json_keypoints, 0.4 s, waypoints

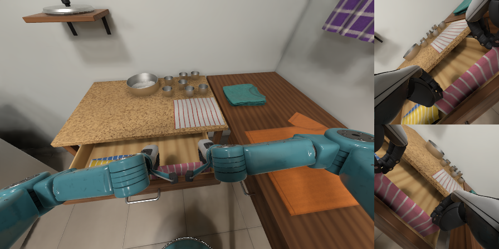R 432 -60 801, 1 0 -100, 99 13 1, 0, tips 12 47 121, 20 54 125, 3 55 125. L 410 114 801, 2 0 -100, -99 -12 -2, 0, tips 15 -44 122, 20 -54 125, 3 -51 123. Base. Head 0 47. Camera 193 0 1256, 68 0 -73, 0 -100 0
{"right": {"points": [430.3, -60.1, 921.0, 422.1, -61.3, 800.9, 441.9, -58.7, 801.2], "thumb": [11.8, 47.1, 121.0], "index": [19.8, 54.0, 124.9], "middle": [2.5, 55.1, 124.5]}, "left": {"points": [407.9, 113.6, 921.1, 399.9, 112.7, 801.0, 419.7, 115.2, 801.3], "thumb": [15.3, -44.3, 122.2], "index": [20.3, -53.9, 125.0], "middle": [3.5, -51.1, 122.7]}, "base": [0.0, 0.0, 0.000], "head": [0.000, 0.819]}

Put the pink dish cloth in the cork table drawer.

{"right": {"points": [489.8, -53.4, 852.8, 481.6, -54.6, 732.6, 501.4, -52.0, 732.9], "thumb": [19.1, 69.3, 109.6], "index": [19.8, 33.7, 114.8], "middle": [4.3, 44.5, 119.3]}, "left": {"points": [467.0, 121.5, 852.9, 458.9, 120.7, 732.7, 478.8, 123.2, 733.1], "thumb": [18.9, -69.6, 108.8], "index": [19.7, -33.3, 114.8], "middle": [4.4, -44.5, 119.7]}, "base": [-0.1, 0.0, 0.000], "head": [0.000, 0.822]}
